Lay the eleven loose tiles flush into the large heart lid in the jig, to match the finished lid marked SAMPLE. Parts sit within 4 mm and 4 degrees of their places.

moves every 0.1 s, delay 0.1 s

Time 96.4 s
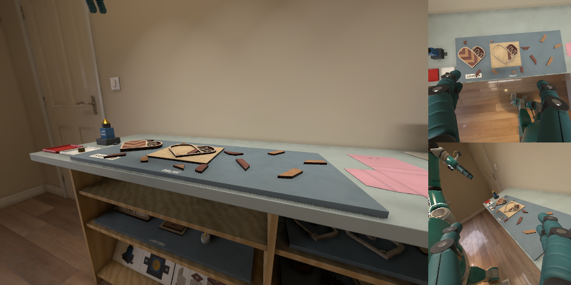C512 R567461280427526563568536564126t500425646i512574647m488574647e619501193 L449438336520591536588500452126t500575645i512426647m488426647e385429284 E538512

hold
R500497500 L500497500
R499489499e500486496 L499490499e498492500
R499480498501500499500e499475493 L498481498501500499500e496484500
R499473498e498469493 L498474497e496478500
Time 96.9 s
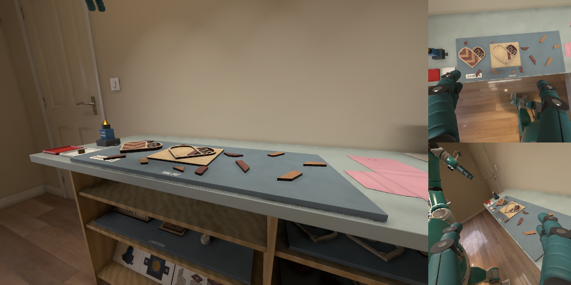C512 R567457279427526564568535564126t500425646i512574647m488574647e619496192 L448435336521591537588499452126t500575645i512426647m488426647e384427284 E538512

R499471499501500500500e498469496 L499472498501500500500e498476503
R499474500e496471496 L500474499e497477502
R500478500e494474495 L500478499e496478501
R500478499500500499500e493475494 L499479499e496478501
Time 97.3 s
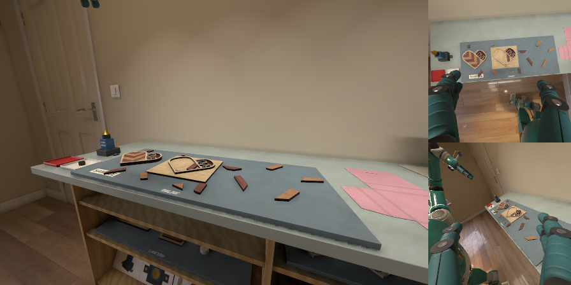C513 R568459278427525563568534565126t500425646i512574647m488574647e620498189 L449438333521590538588500453126t500575645i512426647m488426647e385431282 E538512

R499480499e492475494 L500480499500500499500e496480504
R500482500e490477494 L501481501e497482507
R501486502499500501500e488480494 L502485503500500501500e499485512
R502496503e487486493 L504493504499500502500e501493518
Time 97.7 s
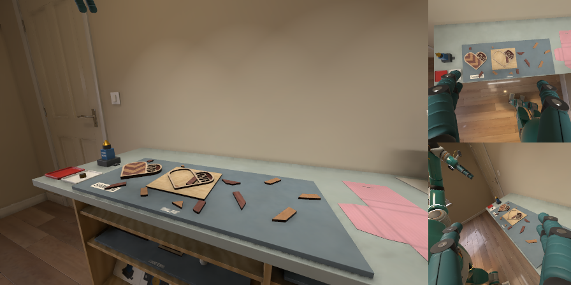C511 R563461278427525564569534564126t500425646i512574647m488574647e610497186 L446439334521590537587499451126t500575645i512426647m488426647e380433288 E538512

R503504504498500501500e491496496 L504501505498500501500e503501517
R502506503 L503504504
R501503501499501501500 L502502502
hold
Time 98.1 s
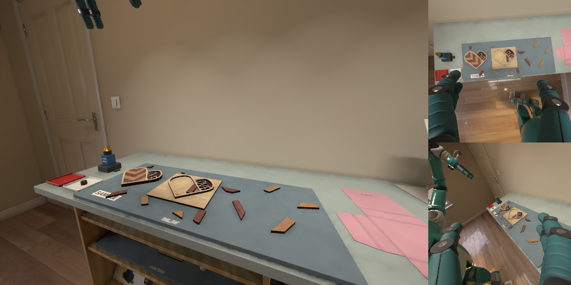C513 R568471278426525562567537564126t500425646i512574647m488574647e613505185 L450448334519591535588499453126t500575645i512426647m488426647e385441289 E538512

hold
hold
B501502502
B503507504
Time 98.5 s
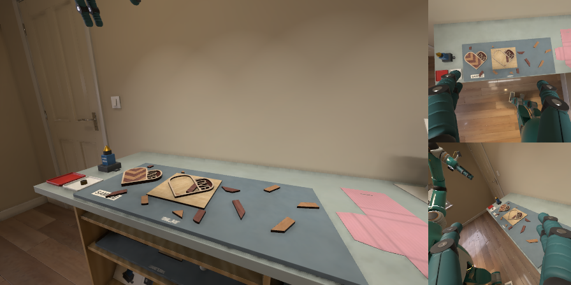C513 R568470278426525562567537565126t500425646i512574647m488574647e613504186 L449447333520591536588499453126t500575645i512426647m488426647e384441289 E538512

B505511506
B507515509
B509519512
B511523514
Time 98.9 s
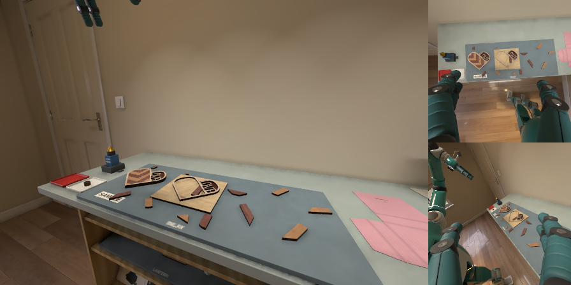C512 R563470282426525563567536564126t500425646i512574647m488574647e607504189 L444447338520591536588499453126t500575645i512426647m488426647e379441294 E538512

B512526515
B513529517
B514532519
B515534520
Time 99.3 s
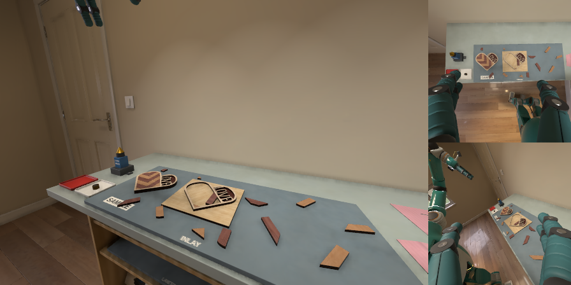C513 R563473281425525561566536566126t500425646i512574647m488574647e610507189 L443450334519591536589499455126t500575645i512426647m488426647e379443288 E538512

B515535521
B516536522
B517537523
B517538523
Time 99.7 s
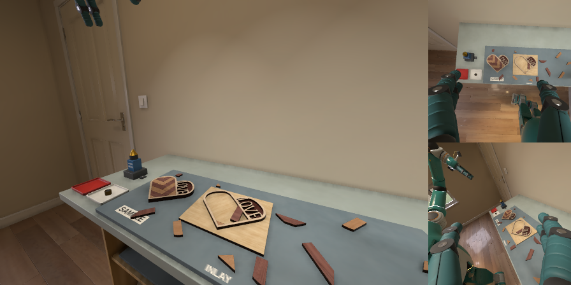C512 R562471286425525562566536565126t500425646i512574647m488574647e608505194 L442448339519591536589499454126t500575645i512426647m488426647e378441294 E538512

B516537523
B516537522
B516535521
B515533520
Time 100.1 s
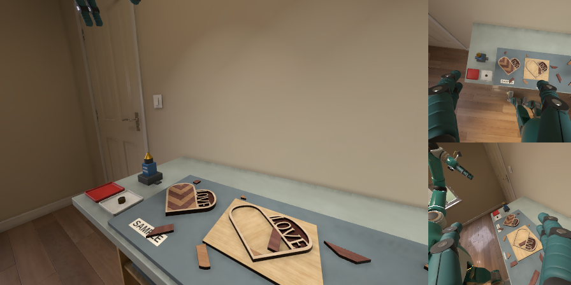C513 R562470284425525561566536566126t500425646i512574647m488574647e609504192 L442448337519591536589499455126t500575645i512426647m488426647e378441291 E538512

B514531519
B513529517
B512526516
B510522514
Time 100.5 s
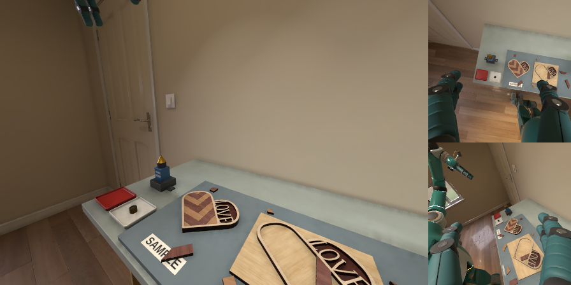C512 R564469283425525561566536565126t500425646i512574647m488574647e610503191 L444447336519591536589499454126t500575645i512426647m488426647e380440291 E538512

B508519511
B507515508
B505511506
B503506504
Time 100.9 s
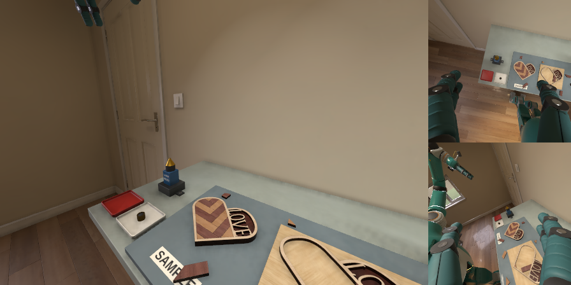C512 R565471280427525563568536564126t500425646i512574647m488574647e609505186 L447449336520591536588499452126t500575645i512426647m488426647e381442292 E538512

hold
hold
hold
hold
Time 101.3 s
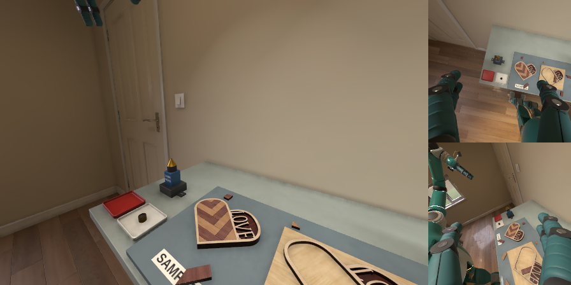C512 R566471278426525563567536564126t500425646i512574647m488574647e611505186 L448448334520591536588499453126t500575645i512426647m488426647e382442290 E538512

hold
hold
hold
hold
E490509
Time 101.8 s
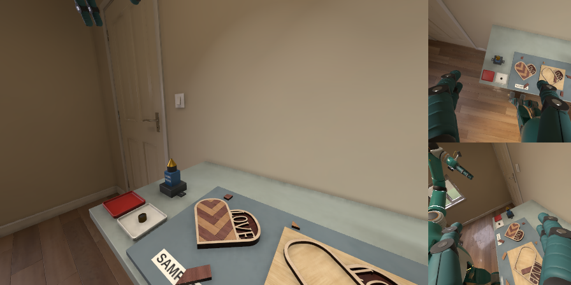C512 R566471279426525563567536564126t500425646i512574647m488574647e611505186 L448448334520591536588499453126t500575645i512426647m488426647e382442290 E538512

E465530
E432559
E404584
E389596
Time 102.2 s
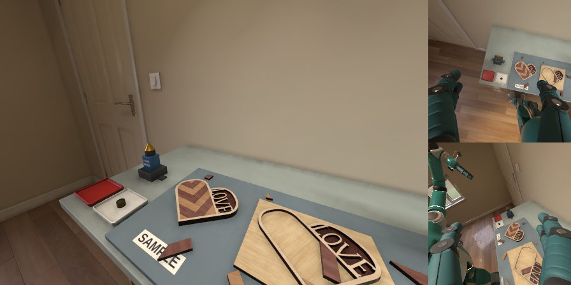C518 R558468287420525554559536572126t500425646i512574647m488574647e613502200 L434446328516591538593499463126t500575645i512426647m488426647e374439276 E524524

E394592
E417571
E451543
hold
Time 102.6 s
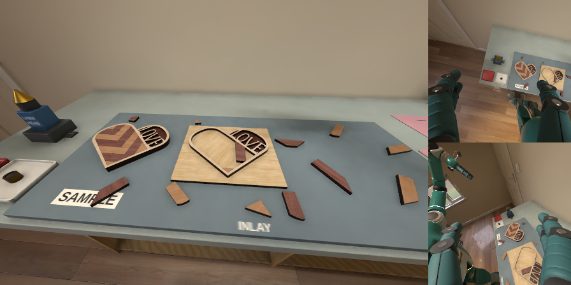C541 R530462308404525513522536591126t500425646i512574647m488574647e618496254 L400439291497591541600499508126t500575645i512426647m488426647e370432218 E502544

hold
hold
hold
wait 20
R501504501500500497500t500506500i500494500m500494500
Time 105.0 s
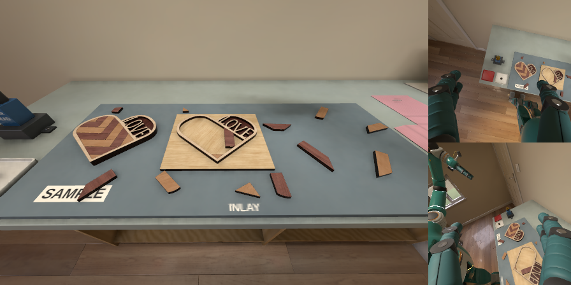C545 R520458310403525505514536592126t500425646i512574647m488574647e612492264 L392436281494591541599499517126t500575645i512426647m488426647e368429206 E500545

R502508501501500493500t500512500i500488500m500488500
R502509501501500492500t500511500i500489500m500489500
R502510501501499491500t500510499i500490499m500490499
R504514502502499488500t500507500i500489500m500489500
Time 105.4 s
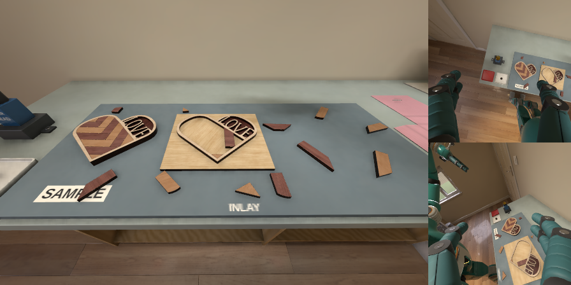C545 R521462310407536505518533593106t500438646i512561647m488561647e613489264 L392436281494591541599499517126t500575645i512426647m488426647e368429206 E500545

R505519502503499486500t500506500i500489500m500489500
R504520502503499485500t500505500i500488500m500488500
R505521502503499484500t500506500i500489498m500489498
R505522503503499483500t500507500i500489494m500489494
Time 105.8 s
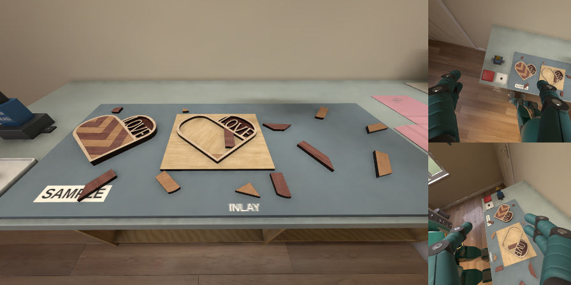C545 R523471311417556505523524594085t500445646i512547646m488547646e614483266 L392436281494591541599499517126t500575645i512426647m488426647e368429206 E500545

R505525503504498482500t500508500i500488488m500488488
R506526503504498482500t500509499i500487486m500487486
R506526502504498482500t500509495i500489489m500489489
R505526502504498483500t500509492i500491495m500491495
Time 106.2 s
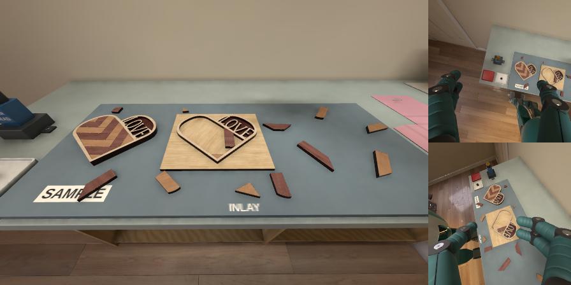C545 R526483313435576507525512596059t500455645i512531632m488531632e614478268 L392436281494591541599499517126t500575645i512426647m488426647e368429206 E500545

R505527503503498483500t500509488i500498498m500498498
R505527503503498483500t500512488i500496500m500496500
R505528503503497484500t500510492
R504527502502497485500t500508496
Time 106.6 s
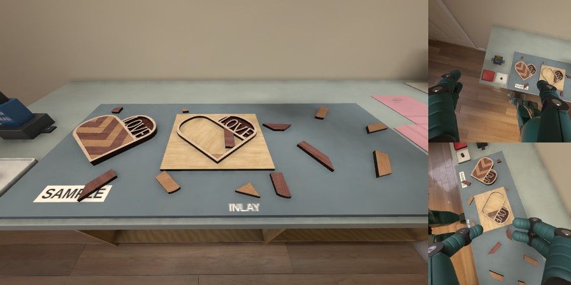C545 R529496314456589509523501597040t500469631i512526631m488526631e611476271 L392436281494591541599499517126t500575645i512426647m488426647e368429206 E500545

R505528502501497485500t500499502i500498499m500498499
R505527502501497486500t500502501i500494497m500494497
R504528503501497486500t500501499i500500499m500500499
R504528503500497487500t500509496i500498500m500498500
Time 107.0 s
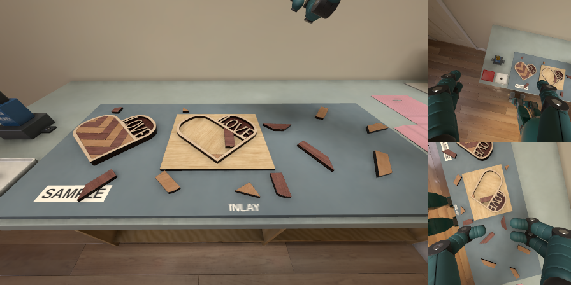C545 R532508315476597509518496598034t500471631i512522629m488522629e607476274 L392436281494591541599499517126t500575645i512426647m488426647e368429206 E500545

R504528503499497489500t500502499i500503502m500503502
R504528502498497490500t500501500i500502501m500502501
R504528502498496490500
R504528502498497492500t500499500
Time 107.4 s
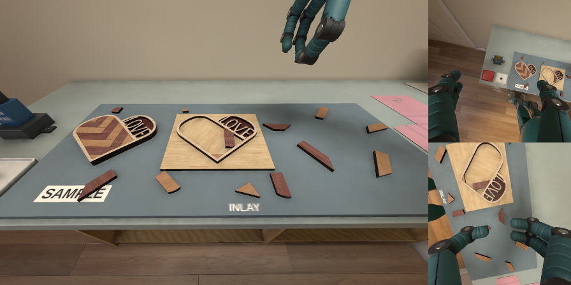C545 R534521316492599505512496599033t500474630i512524630m488524630e602479276 L392436281494591541599499517126t500575645i512426647m488426647e368429206 E500545

R504529502498497495500
R504529502498497496500
R504528503498498496500
R503525502498498497500
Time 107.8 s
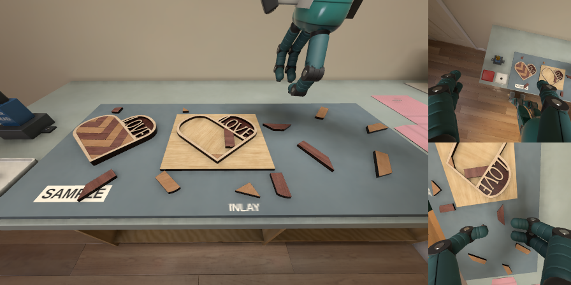C545 R536534317499600502508499600034t500474630i512525630m488525630e600484277 L392436281494591541599499517126t500575645i512426647m488426647e368429206 E500545

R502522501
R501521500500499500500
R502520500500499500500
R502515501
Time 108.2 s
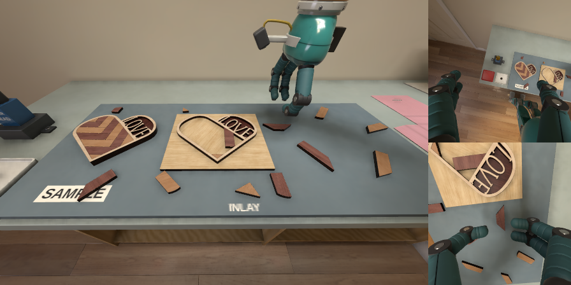C545 R537543317500600500506500600034t500474630i512525630m488525630e599488275 L392436281494591541599499517126t500575645i512426647m488426647e368429206 E500545

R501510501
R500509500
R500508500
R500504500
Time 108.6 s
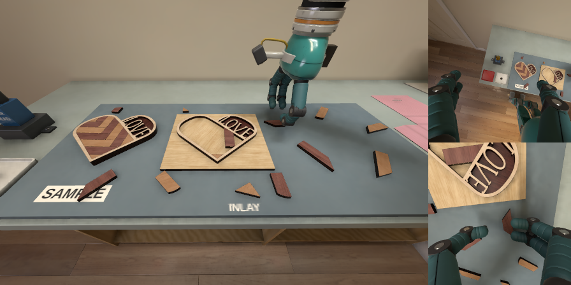C545 R537548317500600500506500600034t500474630i512525630m488525630e599490275 L392436281494591541599499517126t500575645i512426647m488426647e368429206 E500545

hold
hold
R501494503501498500500
R504488507503494501500
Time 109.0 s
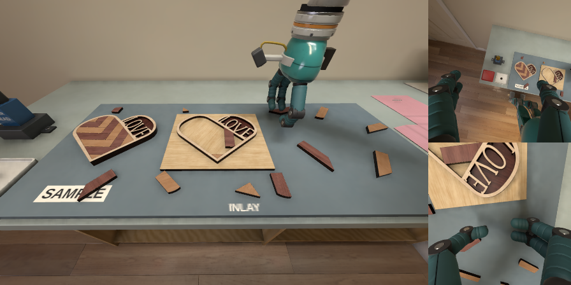C545 R537547318500600501504499600034t500474630i512525630m488525630e599490275 L392436281494591541599499517126t500575645i512426647m488426647e368429206 E500545

R508489515507488501500
R512494521508483500500
R513501523501481499500
R512506522494482498500
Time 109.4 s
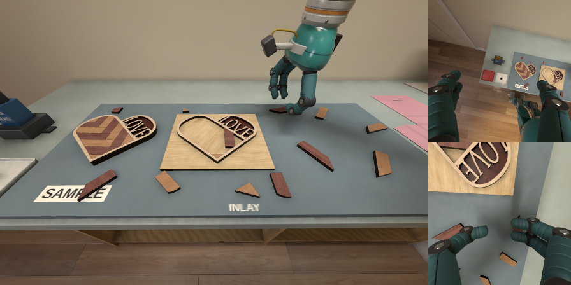C545 R542544326499600507481493598034t500474630i512525630m488525630e601486275 L392436281494591541599499517126t500575645i512426647m488426647e368429206 E500545

R507510516494488498500
R504510508496494499500
R502506503
R500501501500499500500
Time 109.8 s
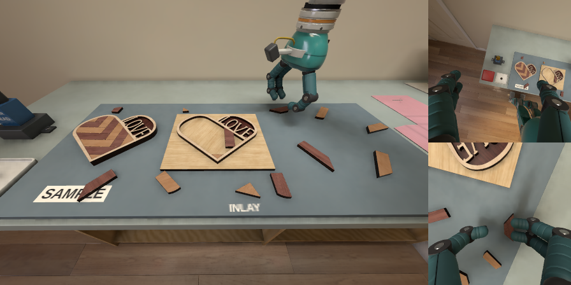C545 R544548330500600500470500595034t500474630i512525630m488525630e597486277 L392436281494591541599499516126t500575645i512426647m488426647e368429206 E500545

hold
R500500500
hold
R502498502502500500500
R503496504504500501500
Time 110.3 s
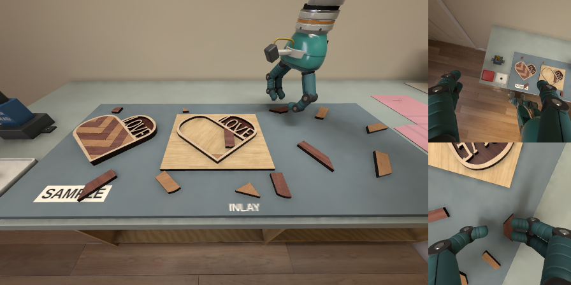C545 R544548331500600501469499595034t500474630i512525630m488525630e597486277 L392436281494591541599499517126t500575645i512426647m488426647e368429206 E500545

R505501507507500501500e509497496
R507508510507500501500
R508512512500500500500
R506514511493500499500
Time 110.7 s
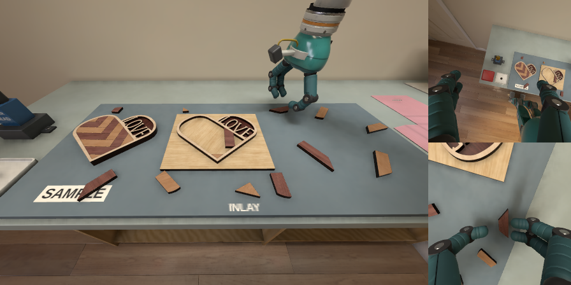C545 R547549334499600509469491595034t500474630i512525630m488525630e599486276 L392436281494591541599499516126t500575645i512426647m488426647e368429206 E500545

R503512507493500499500
R501509504496500500500
R501504501
hold
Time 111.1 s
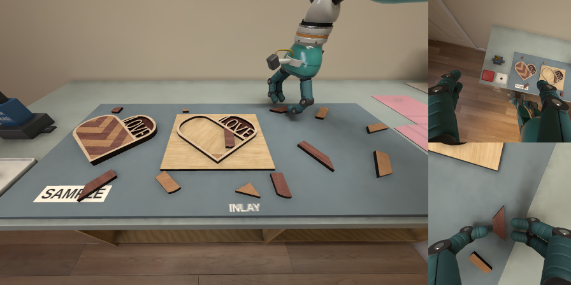C545 R548554337500600500469500595034t500474630i512525630m488525630e594487278 L392436281494591541599499517126t500575645i512426647m488426647e368429206 E500545

R500500500
hold
R500501500t500505500i500496500m500496500
R500504500500501499500t500506500i500495500m500495500
R500507500i500495500m500495500
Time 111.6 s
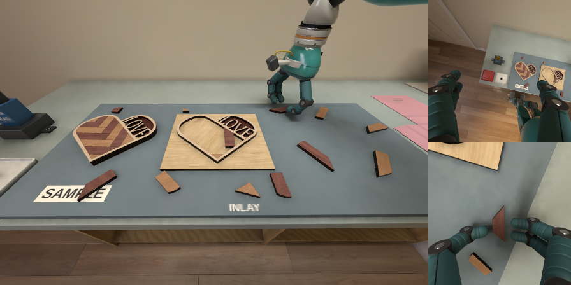C545 R548554337500600500469500595030t500476630i512523630m488523630e594488278 L392436281494591541599499517126t500575645i512426647m488426647e368429206 E500545

R500505500t500503500i500495500m500495500
Rt500502500i500495500m500495500
Rt500502500i500495500m500495500
Rt500503500i500495500m500495500
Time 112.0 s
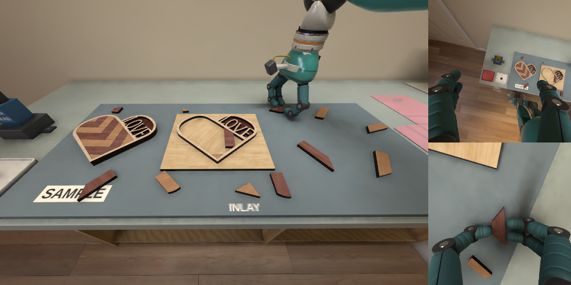C545 R548556337500600500470500595020t500480630i512517630m488517630e593488278 L392436281494591541599499517126t500575645i512426647m488426647e368429206 E500545

Rt500504500i500495500m500495500
Rt500504500i500495500m500495500
Rt500499499i500499500m500499500
Rt500501498i500499499m500499499
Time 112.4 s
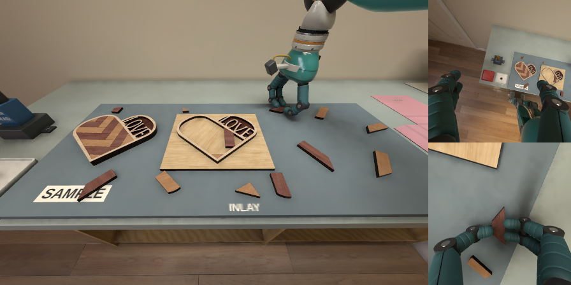C545 R548556337500600500470500595014t500482631i512514631m488514631e593488278 L392436281494591541599499517126t500575645i512426647m488426647e368429206 E500545

R500498500t500503497i500498498m500498498
R499493500
R496487497501500500500t500504499i500497499m500497499
R491484492503501500500
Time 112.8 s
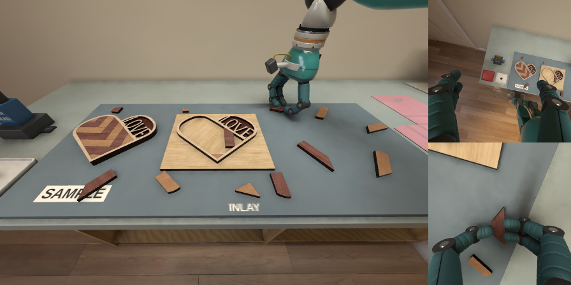C545 R548554337500600500470500595015t500482629i512514631m488514631e594487278 L392436281494591541599499516126t500575645i512426647m488426647e368429206 E500545

R482484483510503502500
R473486475517505504500t500504498
R466488467519507507500
R461490463518508509500
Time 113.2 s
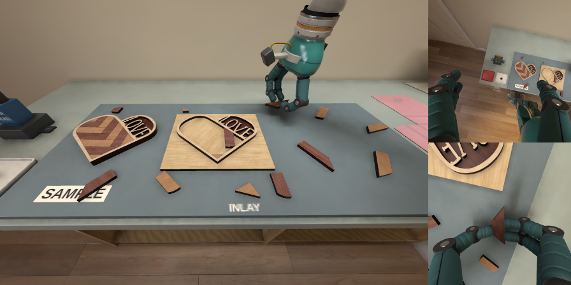C545 R539547329497598519476481595014t500482630i512514631m488513631e602489273 L392436281494591541599499516126t500575645i512426647m488426647e368429206 E500545

R458494462511508509500
R457497463502508508500
R457500464493508504500
R456502465486508499500e457509518
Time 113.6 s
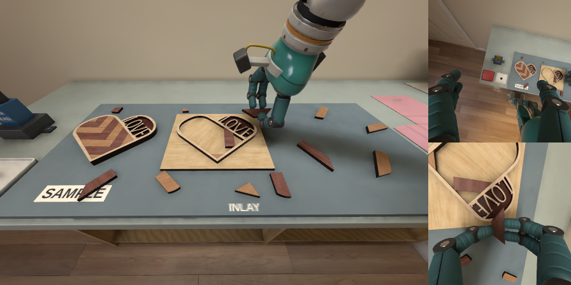C545 R520545312488594532491467594014t500482630i512513631m488513631e596496274 L392436281494591541599499517126t500575645i512426647m488426647e368429207 E500545

R460506469485508495500e451505519
R467509474486507493500
R477512482491504494500
R487512490496502497500
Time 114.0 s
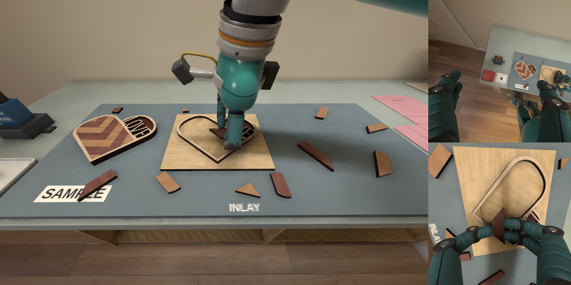C545 R504548299498599513500487599014t500482630i512513631m488513631e577499280 L392436281494591541599499517126t500575645i512426647m488426647e368429206 E500545

R495508495
hold
hold
hold
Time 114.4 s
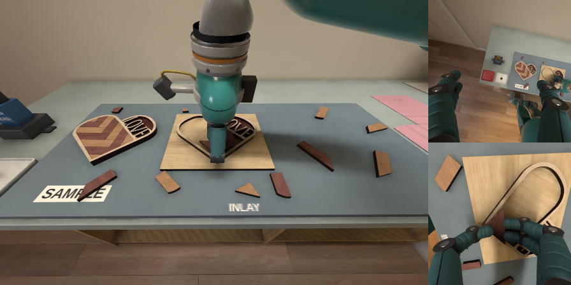C545 R502551297500599511501489599014t500482630i512514631m488513631e575500279 L392436281494591541599499517126t500575645i512426647m488426647e368429206 E500545

R500503501499500500500
R500506502499500499500
R499506501
R499504500
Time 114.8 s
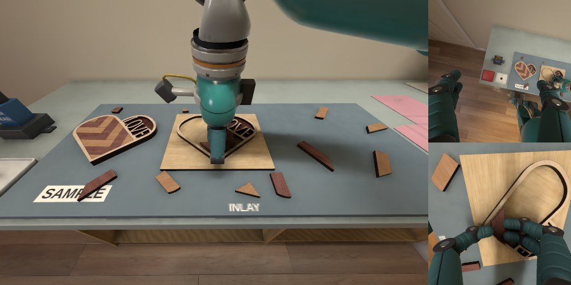C545 R502552298501600510501490600014t500482630i512514631m488513631e574501279 L392436281494591541599499517126t500575645i512426647m488426647e368429206 E500545

hold
hold
R501500498
R500500497499500500500
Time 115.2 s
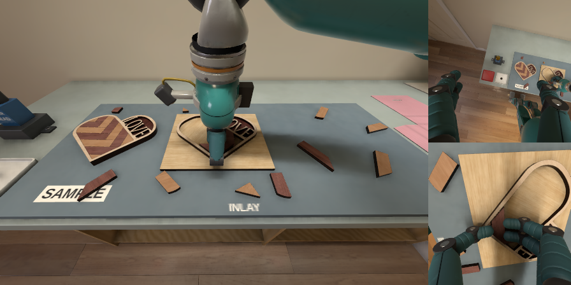C545 R502553297501600510501490600014t500482630i512514631m488514631e575501279 L392436281494591541599499517126t500575645i512426647m488426647e368429206 E500545

R500501499495500500500
R500501501492500500500
R499501501494500500500
hold
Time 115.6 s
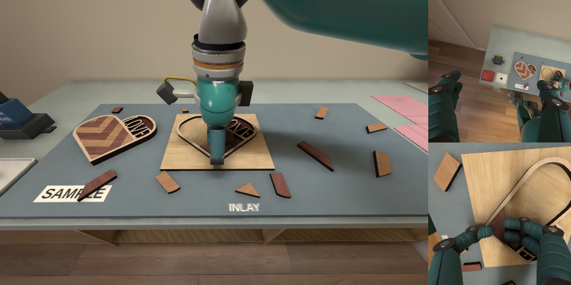C545 R502553297501600501501499600014t500482630i512514631m488514631e574501279 L392436281494591541599499517126t500575645i512426647m488426647e368429206 E500545

hold
Rt500503499
Rt500501500i500499500m500499500
Rt500499500i500501500m500501500
Rt500498500i500502500m500502500
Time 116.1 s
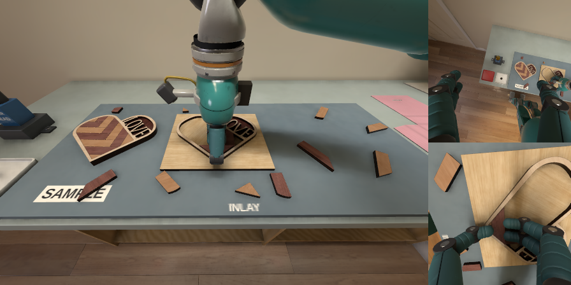C545 R502553297501600501501499600014t500482630i512514631m488514631e573501279 L392436281494591541599499517126t500575645i512426647m488426647e368429206 E500545

Rt500496500i500504500m500504500
Rt500491500i500511500m500511500
Rt500493500
hold
